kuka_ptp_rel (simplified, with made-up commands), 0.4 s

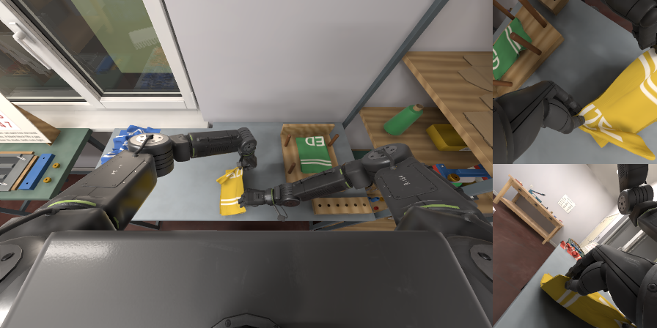R joints 58 31 -130 95 56 25 -10, 287 18 87, 1 53 -85, 0 85 53, 0, tips 12 29 105, 20 41 105, 5 40 106, -8 36 47, -19 35 43. L joints 59 10 -97 69 66 -64 -25, 454 17 85, 0 53 -85, 0 85 53, 0, tips 14 -30 104, 20 -42 105, 5 -44 105, -8 -36 47, -18 -35 43. Torso joints 850. Base. Head 0 62. Camera 119 -1 761, 47 0 -88, 0 -100 0

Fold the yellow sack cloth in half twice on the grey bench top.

R: PTP_REL {A1 -0.55, A2 4.79, A3 -1.42, A4 -2.57, A5 -10.41, A6 -3.90, A7 7.52}
L: PTP_REL {A1 -5.89, A2 -10.21, A3 3.38, A4 -17.34, A5 3.89, A6 10.22, A7 -10.84}
L: GRIP(0.0)
